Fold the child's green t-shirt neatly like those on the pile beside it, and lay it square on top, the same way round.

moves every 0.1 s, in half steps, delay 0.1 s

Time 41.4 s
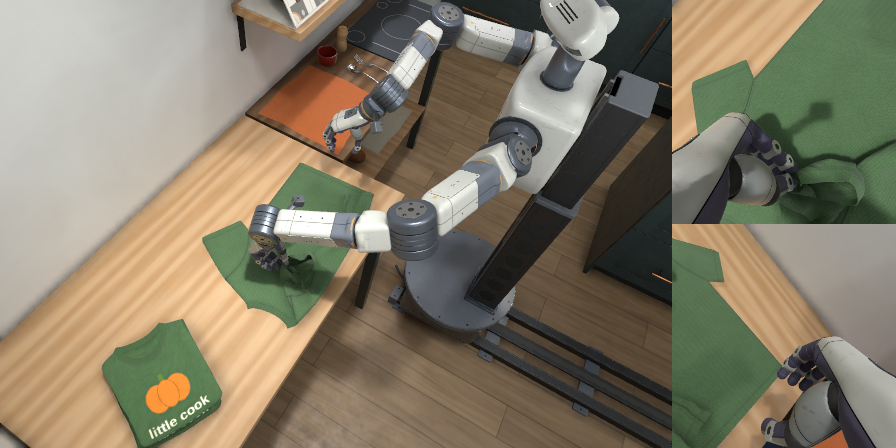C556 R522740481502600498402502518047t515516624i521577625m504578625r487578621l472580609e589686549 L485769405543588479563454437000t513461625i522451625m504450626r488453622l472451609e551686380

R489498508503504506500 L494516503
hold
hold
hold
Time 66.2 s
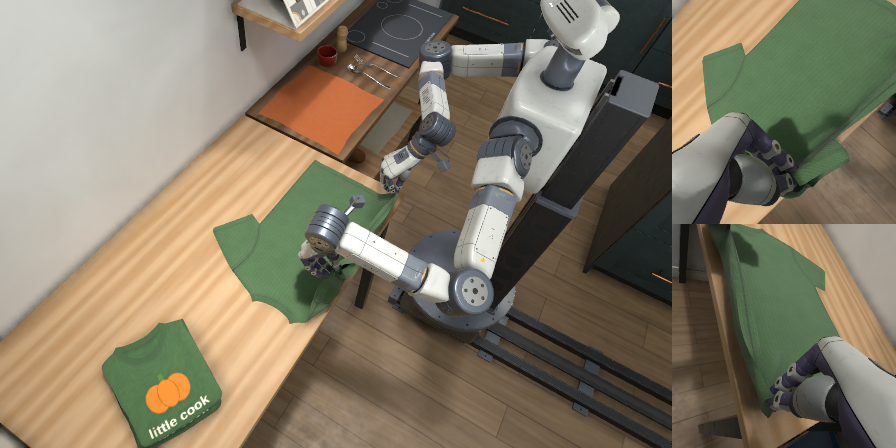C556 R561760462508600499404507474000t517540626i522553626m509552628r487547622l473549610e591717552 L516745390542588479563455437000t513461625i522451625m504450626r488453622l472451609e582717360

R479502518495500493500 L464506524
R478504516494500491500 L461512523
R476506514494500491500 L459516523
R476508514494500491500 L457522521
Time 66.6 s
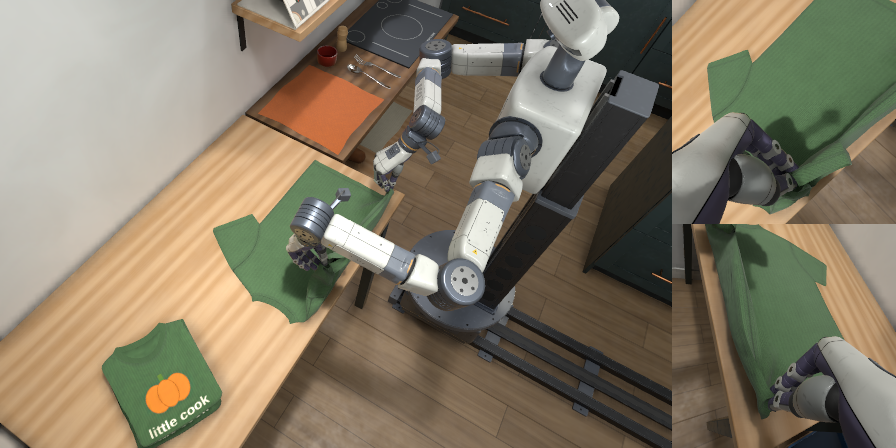C556 R556760465514599495404512474000t517540626i522553626m509552628r487547622l473549610e592718556 L508746395543588479563455437000t513461625i522451625m504450626r488453622l472451609e576710362

R476510514494500491500 L459526521
R476514514494500491500 L461530521
R478516512494500489500e503502508 L463532520
R480518512494500489500e501496506 L467534520
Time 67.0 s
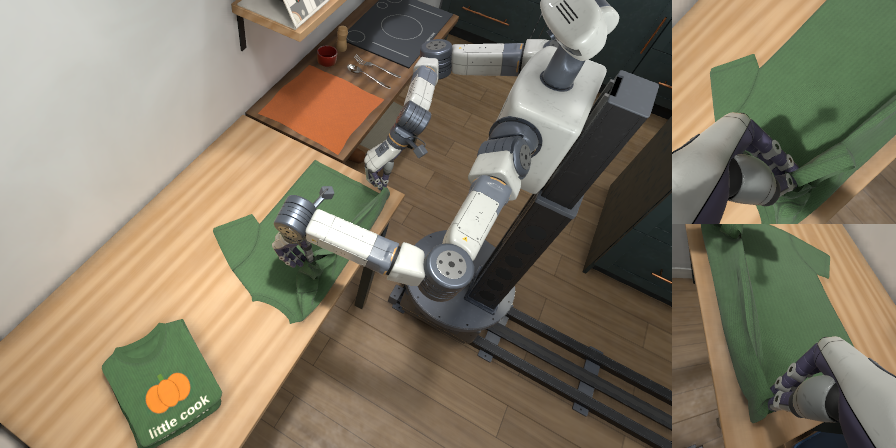C556 R552762468520597491405517473000t517540626i522553626m509552628r487547622l473549610e593720558 L500751399543588479563455437000t513461625i522451625m504450626r488453622l472451609e569702365

R480518512494500491500e501496506 L470536517
R482520511495500493500e501498506 L474538514
R484520511495502493500e502508502 L476538512
R487520508497500492500 L482538511
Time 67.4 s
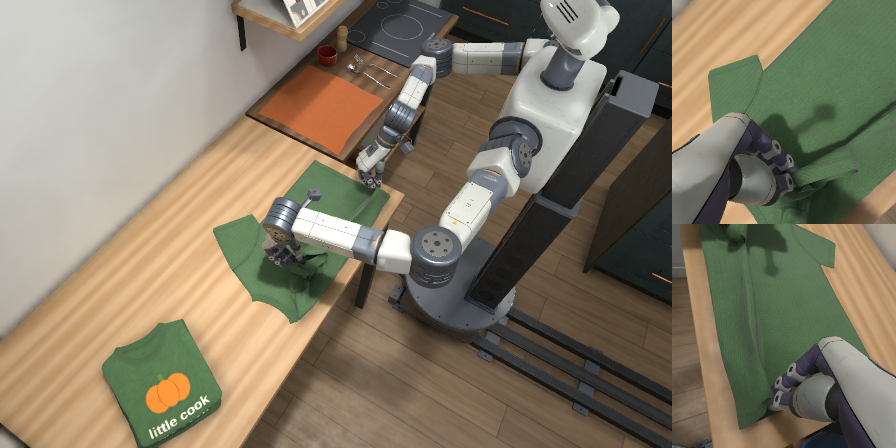C556 R548766470527595487407523472000t517540626i522553626m509552628r487547622l473549610e594719559 L494759403543588479563455437000t513461625i522451625m504450626r488453622l472451609e562695369

R489518506497500492500 L485536509
R490518504495500493500 L487534508e479482520
R492516503495500493500 L489532506e481480519
R493516505497500494500 L491528506e479484520
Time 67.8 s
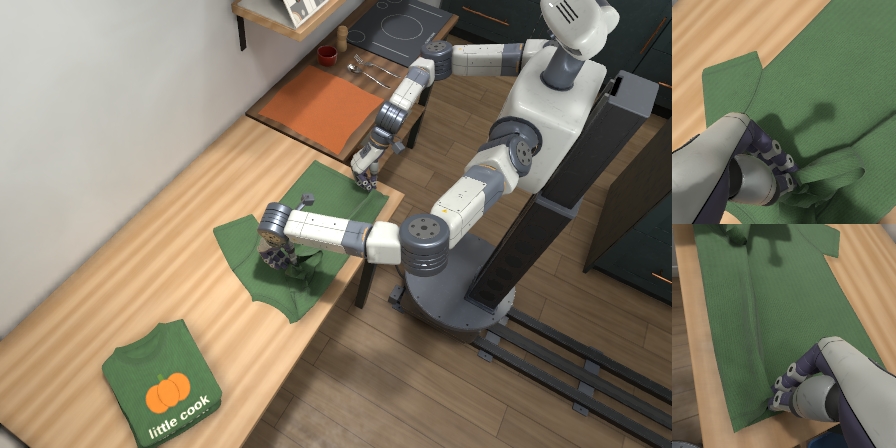C556 R546770471532593484408527472000t517540626i522553626m509552628r487547622l473549610e594722559 L490767405543588479563455437000t513461625i522451625m504450626r488453622l472451609e557691373

R494512503497500496500 L492524503e485486517
L496514501e489494510
R500502500 L498504500e496500503
hold
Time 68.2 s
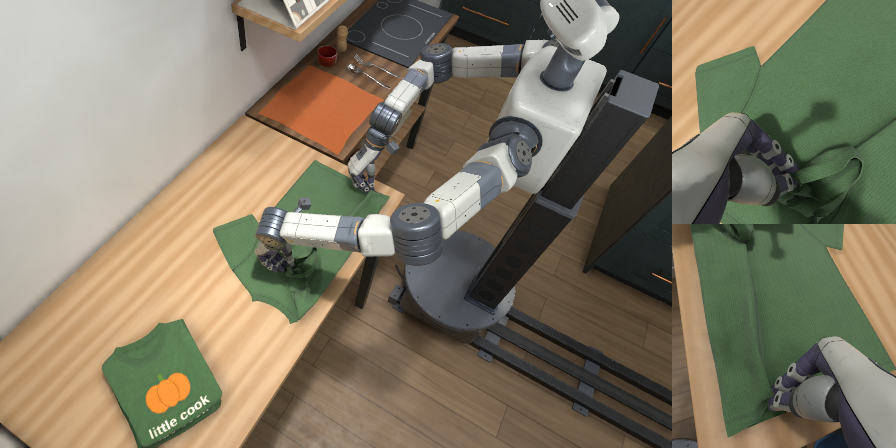C556 R545772472535592482409529471000t517540626i522553626m509552628r487547622l473549610e595723559 L488771406542588479563455437000t513461625i522451625m504450626r488453622l472451609e554688377

hold
hold
R498498500503500504500 L500500500501498506500i497518491
R496498499506500509500t501529488i498486494m496491494r500504500l499504500 L498498502504498513500t505476489i498511495m500504497r499496500l499496501
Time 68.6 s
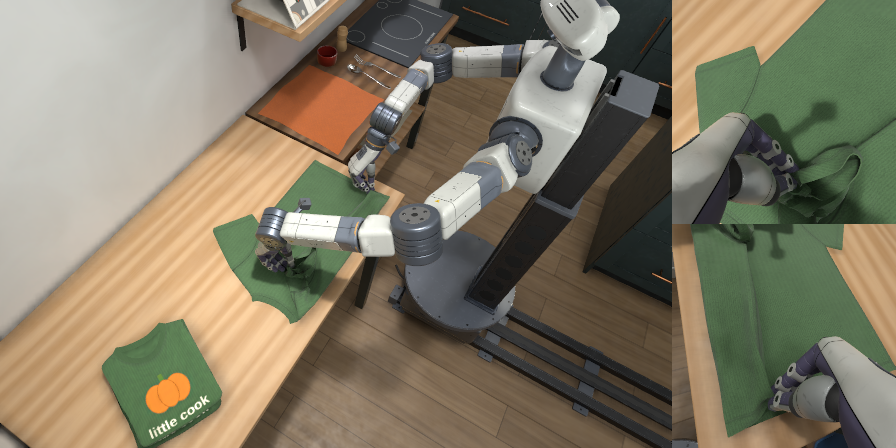C556 R545773472535592482409529471000t517540626i522553626m509552628r487547622l473549610e595723559 L489771406542588479563455437000t513461625i522451625m504450626r488453622l472451609e555688376

R497498496508500513500t499505497i499502500m496503498r499513501l498513501 L498498502507496519500t503496497i499495500m499490500r499487501l498489501
R497498496509500517500t498486499i500513499m497514498r499521500l498522501 L496498503510496521500t502515500i499483501m500482500r499478501l500479500
R496498499509500519500t500484498i500515499m499514499r500517500l500516500 L496498503512494522500t502520500i499481500r500484500
R494496499510500521500t499481499i500515500m499513499r501510499l501507499 L497498505512494524500t501519501i500485500m500487500r501492499
